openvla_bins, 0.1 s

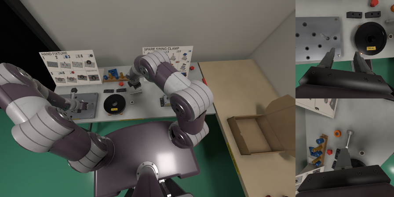R -97 -101 851, -7 16 98, 54 84 -9, 0. L -423 50 779, 6 9 99, 99 14 -7, 60. Base. Camera 881, 0 -46 -89

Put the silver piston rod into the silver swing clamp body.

128 128 128 128 128 128 0 128 128 128 128 128 128 163 129 149 124
